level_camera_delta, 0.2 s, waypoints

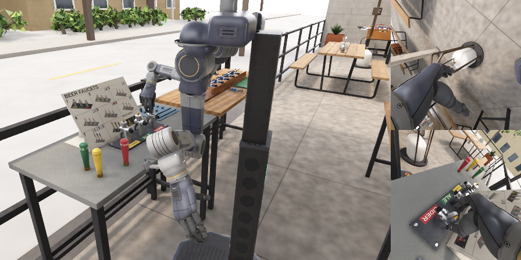R -236 567 1497, 0 100 0, -24 0 -97, 25, tips 15 26 124, 23 66 125, 6 66 125, -10 40 64, -21 39 58. L 33 544 610, 69 69 23, 22 -49 84, 96, tips 15 12 123, 21 -106 124, 4 -106 125, -13 -107 122, -28 -104 102. Base. Camera 682, 1 42 91, 100 -3 0

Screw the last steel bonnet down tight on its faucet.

R500500500500518500484t505535485i498482493m499482493r500500497l501500498 L500500500 B500500500
